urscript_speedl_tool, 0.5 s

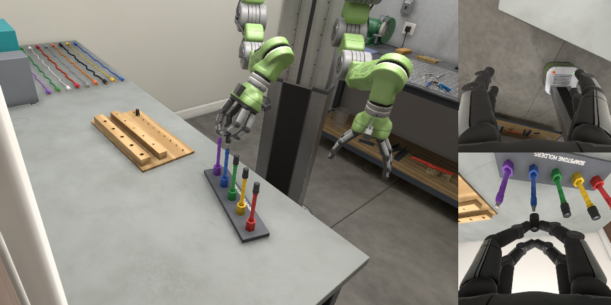R 26 460 816, -49 82 -31, 53 0 -85, 8, tips 18 -12 145, 18 13 145, -18 5 146, -18 -5 146. L 401 491 762, 0 100 0, -86 0 51, 126, tips 18 74 147, 18 -74 147, -18 -74 147, -18 74 147. Base. Camera 670, 4 54 84, 100 -8 0

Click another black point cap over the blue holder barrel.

speedl(in_tool([0.021, -0.003, 0.029, 0.00, 0.00, 0.00]), a=5) # right
rq_move(255) # right
set_thumb([0.000, 0.000, 0.000]) # right
set_index([0.000, 0.000, 0.000]) # right
set_middle([0.000, 0.000, 0.000]) # right
set_ring([0.000, 0.000, 0.000]) # right
speedl(in_tool([0.000, 0.000, 0.000, 0.00, 0.00, 0.00]), a=5) # left
rq_move(0) # left
set_thumb([0.000, 0.000, 0.000]) # left
set_index([0.000, 0.000, 0.000]) # left
set_middle([0.000, 0.000, 0.000]) # left
set_ring([0.000, 0.000, 0.000]) # left
set_base([0.000, 0.000, 0.000])
